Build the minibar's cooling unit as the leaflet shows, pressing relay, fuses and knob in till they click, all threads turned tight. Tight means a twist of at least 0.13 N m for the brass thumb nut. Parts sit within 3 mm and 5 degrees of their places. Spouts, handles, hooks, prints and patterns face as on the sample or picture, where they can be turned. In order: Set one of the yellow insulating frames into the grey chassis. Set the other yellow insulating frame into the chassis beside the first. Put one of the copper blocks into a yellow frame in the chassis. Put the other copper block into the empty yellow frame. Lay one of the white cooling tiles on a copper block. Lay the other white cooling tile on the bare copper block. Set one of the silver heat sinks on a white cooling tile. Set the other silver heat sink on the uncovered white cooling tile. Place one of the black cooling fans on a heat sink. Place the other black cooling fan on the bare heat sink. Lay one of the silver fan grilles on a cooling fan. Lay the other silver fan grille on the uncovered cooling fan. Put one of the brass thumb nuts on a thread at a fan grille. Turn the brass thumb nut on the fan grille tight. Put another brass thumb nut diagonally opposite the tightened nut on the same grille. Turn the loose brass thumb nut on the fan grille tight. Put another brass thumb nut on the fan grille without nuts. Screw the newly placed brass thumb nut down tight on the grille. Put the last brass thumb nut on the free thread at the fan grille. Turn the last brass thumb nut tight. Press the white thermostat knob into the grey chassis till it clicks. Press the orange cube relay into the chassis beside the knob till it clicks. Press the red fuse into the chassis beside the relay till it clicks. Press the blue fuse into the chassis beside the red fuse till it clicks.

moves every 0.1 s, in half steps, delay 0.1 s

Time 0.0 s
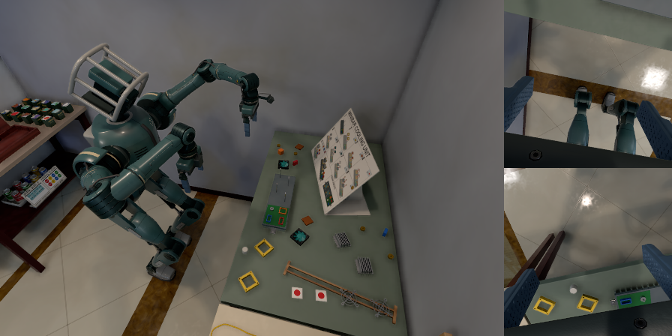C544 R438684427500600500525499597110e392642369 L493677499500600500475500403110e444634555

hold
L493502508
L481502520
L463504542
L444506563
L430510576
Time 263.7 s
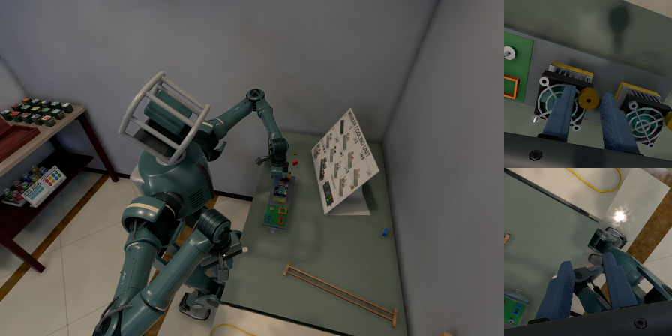C544 R472685338500600500411500454031e423661291 L521728461500600500506500600028e499661532

L500500500500386500500e500496500
L500500500500386500500
L500500500500386500500
L500500500500384500500e499494498
L500500500500386500500
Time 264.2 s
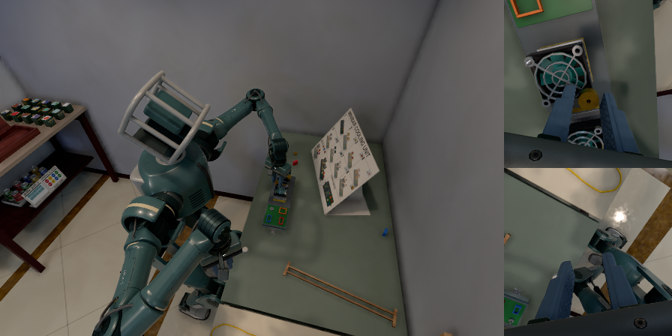C544 R472685338500600500411500454031e423660291 L521729461500600500417500556028e499661532

L500500500500394500500
L500500500500432500500
L500500500500474500500
hold
hold
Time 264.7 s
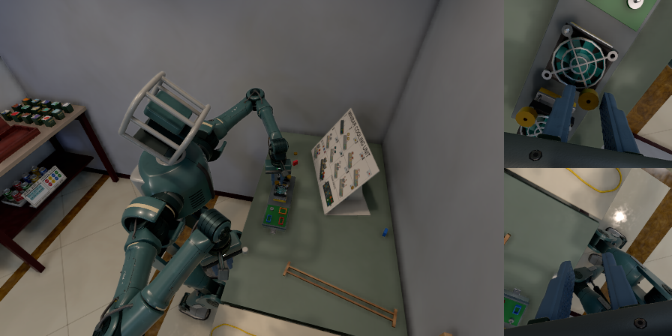C544 R472685338500600500411500454031e423661291 L522728461500600500400500497028e499660531

L500500500500546500472
L500500500500594500500e500498500
L500500500500614500500
L500500500500614500500
L502500499500614500500e500500500
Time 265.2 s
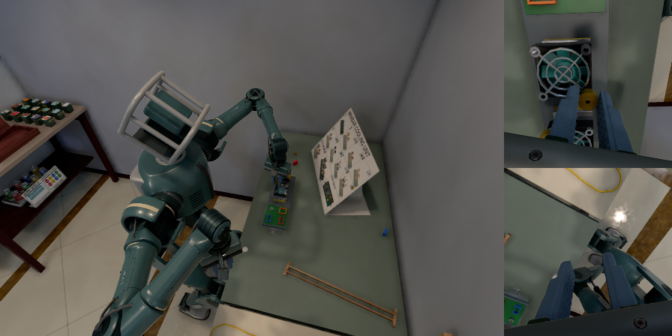C544 R472685338500600500411500454031e423660291 L521729461500600500418500557020e499660531

L502500499500614500500
L502500499500614500500
L502500499499614498500
L502500499499614498500e500500500
L502500499499616498500
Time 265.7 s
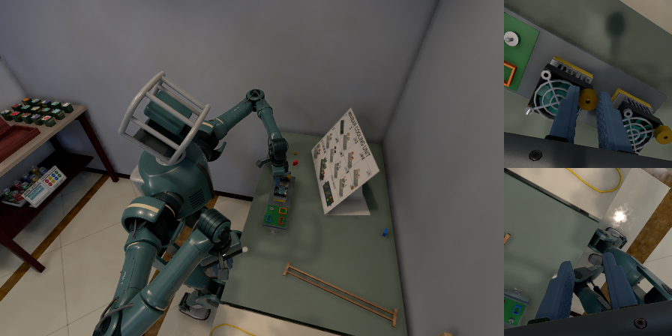C544 R472685338500600500411500454031e423661291 L521729462500600500508500600020e499661532

L502500499500616500500
L502500499500614500500e500502500
L501500497499614498500
L501500497499614498500
L501500497500614500500e502500499
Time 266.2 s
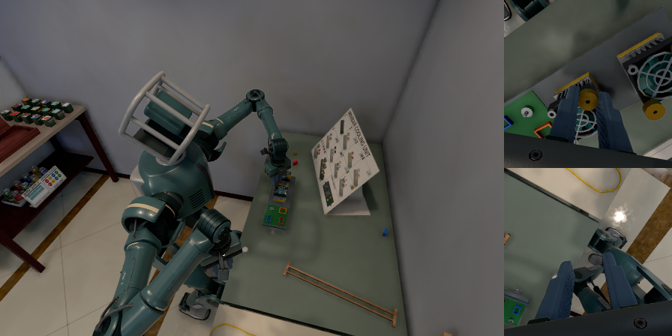C544 R472685338500600500411500454031e423661291 L521729462500600500590500543020e499662532

L501500497500614500500
L501500497498616501500
L501500497498616501500e500502500
L501500497498614501500
L501500497500614500500
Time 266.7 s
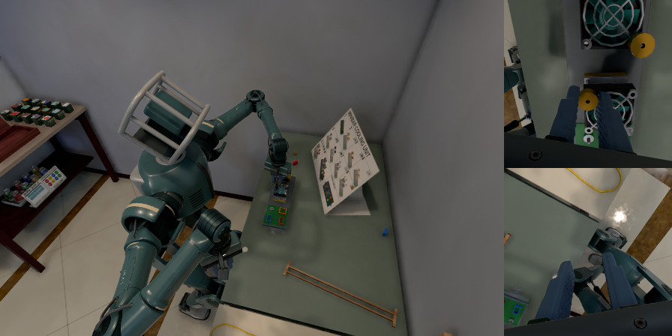C544 R472685339500600500411500454031e423661291 L521729462500600500583500444020e499662532

L499500498500614500500e500500500
L499500498500614500500
L499500498500616500500
L499500498500614500500e500500500
L499500498500614500500
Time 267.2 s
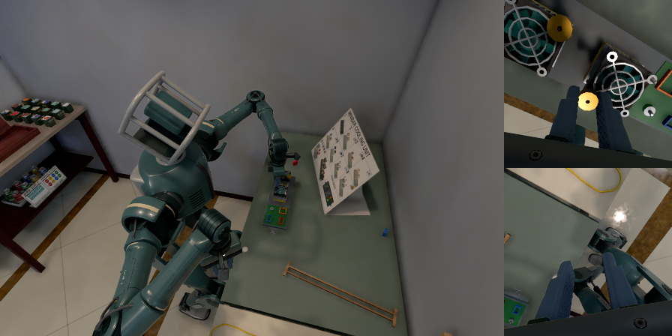C544 R472685338500600500411500454031e423661291 L522729462500600500493500400020e499663532

L499500498500616500500
L500500500500614500500e500500500
L500500500500600500510
L500500500500522500508
L500500500500438500500
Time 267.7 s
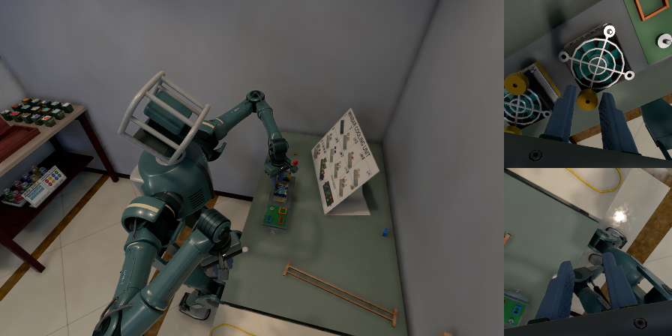C544 R472685338500600500411500454031e423661291 L521729461500600500416500446029e499663532

L500500500500394500500
L500500500500386500500e501494497
L500500500500386500500
L500500500500386500500
L498502501498384501500e498498501
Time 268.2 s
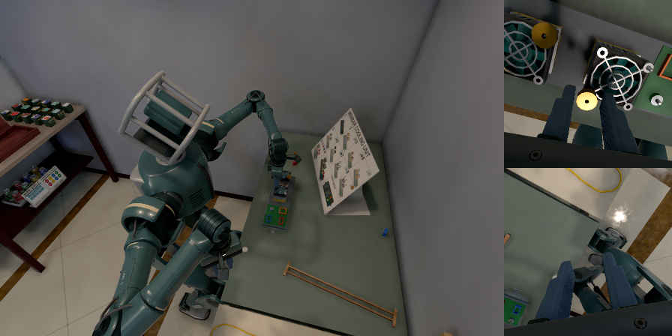C544 R472685338500600500411500454031e423660291 L522729461500600500494500400028e499663532

L500500500498384501500
L500500500500386500500
L500500500500386500500e501498497
L500500500500386500500
L500500500500386500500
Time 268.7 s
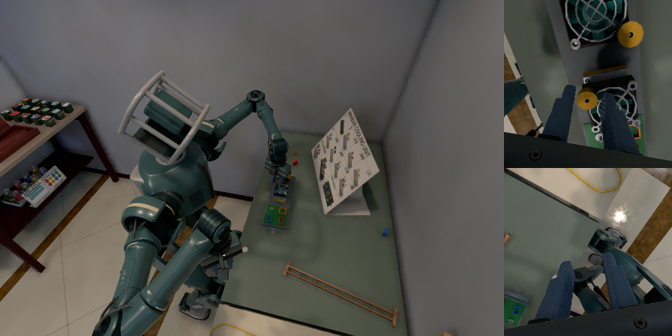C544 R472685338500600500411500454031e423660291 L521729461500600500584500446028e499662532

L500500500500386500500e500496500
L500500500500386500500
L500498500500386500500
L500500500498386501500e496492502
L500500500498386501500
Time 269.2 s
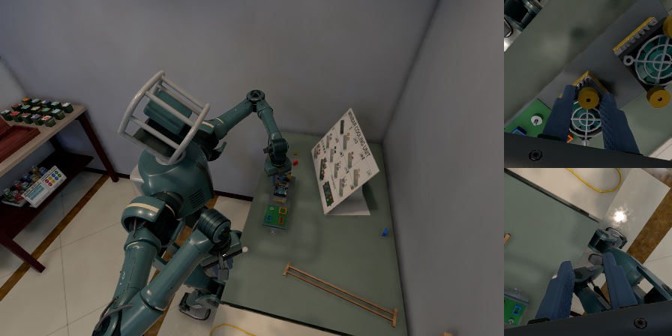C544 R472685338500600500411500454031e423660291 L521729461500600500589500545028e499662532

L500500500500386500500
L500500500500386500500
L500500500500386500500
L500500500500386500500e501494497
L500500500500384500500
